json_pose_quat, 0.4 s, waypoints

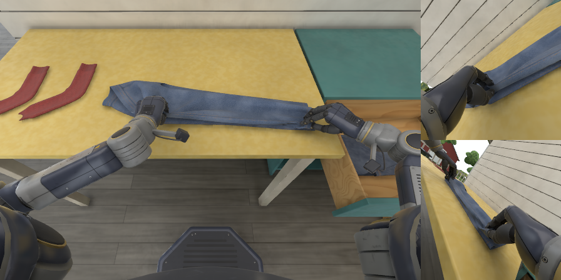R 464 -303 829, 43 48 -77, 52 57 64, 0, tips 16 46 123, 22 54 127, 5 50 126, -12 47 122, -28 49 110. L 490 147 832, 42 -1 -91, -91 0 -42, 0, tips 14 -49 120, 21 -60 126, 3 -56 125, -13 -53 122, -28 -54 109. Base. Head 0 58. Camera 101 -1 1313, 53 0 -85, 0 -100 0
{"right": {"position": [0.464, -0.303, 0.829], "rotation": [0.123, 0.338, 0.877, 0.319], "gripper": 0.000, "thumb": [0.016, 0.046, 0.123], "index": [0.022, 0.054, 0.127], "middle": [0.005, 0.050, 0.126], "ring": [-0.012, 0.047, 0.122], "little": [-0.028, 0.049, 0.110]}, "left": {"position": [0.490, 0.147, 0.832], "rotation": [0.151, -0.688, 0.692, -0.156], "gripper": 0.000, "thumb": [0.014, -0.049, 0.120], "index": [0.021, -0.060, 0.126], "middle": [0.003, -0.056, 0.125], "ring": [-0.013, -0.053, 0.122], "little": [-0.028, -0.054, 0.109]}, "base": [0.000, 0.000, 0.000], "head": [0.000, 1.012]}

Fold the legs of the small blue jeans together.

{"right": {"thumb": [0.021, 0.085, 0.098], "index": [0.018, 0.025, 0.112], "middle": [0.005, 0.036, 0.118], "ring": [-0.012, 0.048, 0.122]}, "left": {"position": [0.487, 0.147, 0.833], "rotation": [0.125, -0.694, 0.697, -0.130], "gripper": 0.020, "thumb": [0.015, -0.028, 0.125], "index": [0.021, -0.063, 0.126], "middle": [0.004, -0.063, 0.125], "ring": [-0.013, -0.063, 0.121], "little": [-0.027, -0.065, 0.109]}, "head": [-0.002, 1.011]}
